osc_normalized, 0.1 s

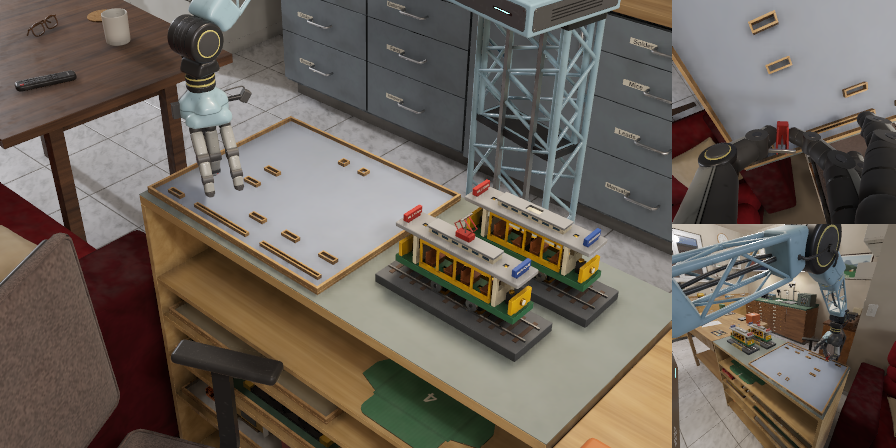R 908 76 944, 1 4 -100, 20 98 4, 10, tips 0 -20 175, 30 102 173, 0 13 178, -30 102 173. Camera 1610 1631 1957, -45 -69 -57, -83 56 -2

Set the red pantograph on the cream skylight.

[-0.074, 0.121, 0.045, 0.006, 0.005, 0.100, 1.00, 0.000, 0.000, 0.000, 0.000, -0.008, 0.005, 0.000, 0.000, 0.000, 0.000, -0.008, 0.005]
